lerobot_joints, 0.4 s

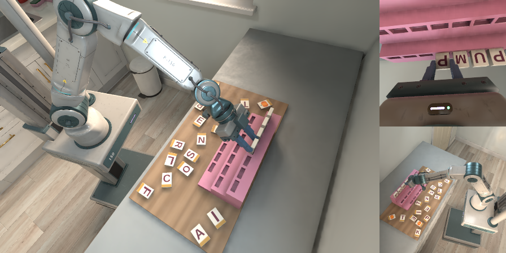R joints -30 31 -27 104 -34 8 58, 702 47 150, 68 -17 -71, 24 97 0, 35. Torso joints 512. Base. Camera 669 -281 718, -26 50 -83, 95 30 -11
{"j1.pos": -30.4, "j2.pos": 30.9, "j3.pos": -26.9, "j4.pos": 104.2, "j5.pos": -34.2, "j6.pos": 8.0, "j7.pos": 58.3, "grip.pos": 32, "t1.pos": 512.0, "forward.pos": 0.0, "left.pos": 0.0, "turn_left.pos": 0.0}

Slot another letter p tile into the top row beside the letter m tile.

{"j1.pos": -30.7, "j2.pos": 31.2, "j3.pos": -27.4, "j4.pos": 104.3, "j5.pos": -34.2, "j6.pos": 7.6, "j7.pos": 58.5, "grip.pos": 41, "t1.pos": 512.0, "forward.pos": 0.0, "left.pos": 0.0, "turn_left.pos": 0.0}
